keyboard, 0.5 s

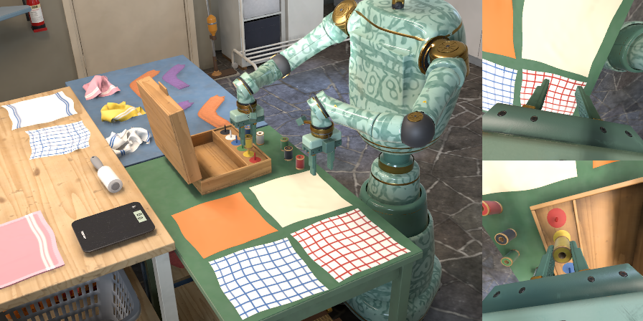R -34 1058 1857, -2 100 -1, -89 -2 -45, 29. L 191 998 1561, 1 100 0, 89 -1 46, 51. Base. Camera 1966, -3 52 85, 100 5 0

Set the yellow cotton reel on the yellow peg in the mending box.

R> a1 f1 x8
